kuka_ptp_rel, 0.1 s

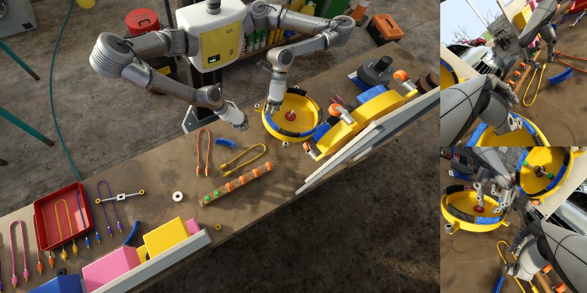R joints 123 71 -138 138 32 -19 92, 513 -124 174, -5 12 -99, 78 62 4, 22, tips 15 31 134, 26 70 135, 6 70 136, -11 43 71. L joints 81 58 -71 141 58 -73 73, 512 45 191, 0 1 -100, -83 55 0, 29, tips 15 -28 134, 26 -73 135, 7 -73 135, -11 -44 71. Torso joints 682. Base. Camera 939 -448 1024, -39 21 -90, 48 88 0

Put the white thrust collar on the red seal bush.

R: PTP_REL {A1 1.27, A2 2.28, A3 -2.61, A4 -1.26, A5 4.78, A6 2.18, A7 -5.81}
R: GRIP(22.9)
L: PTP_REL {A1 0.79, A2 -4.38, A3 -1.01, A4 -2.00, A5 -1.05, A6 -0.91, A7 1.12}
